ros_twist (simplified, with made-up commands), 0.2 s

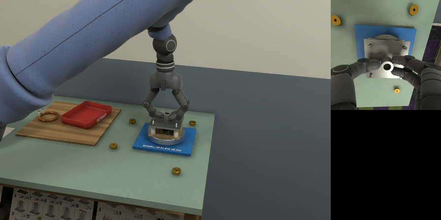R 430 -712 91, -2 -5 -100, -36 -93 6, 24, tips 0 -24 158, 15 22 160, -15 23 160. Base. Camera -599 -509 620, 89 -17 -43, -17 -98 4

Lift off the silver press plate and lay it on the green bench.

twist: {linear: {x: 0.000, y: 0.000, z: 0.000}, angular: {x: 0.00, y: 0.00, z: 0.00}}
gripper: {position: 0.022}
thumb: {thumb_x: 0.000, thumb_y: 0.000, thumb_z: 0.000}
index: {index_x: 0.000, index_y: -0.024, index_z: 0.002}
middle: {middle_x: 0.000, middle_y: -0.022, middle_z: 0.002}
cmd_vel: {linear: {x: 0.000, y: 0.000}, angular: {z: 0.00}}
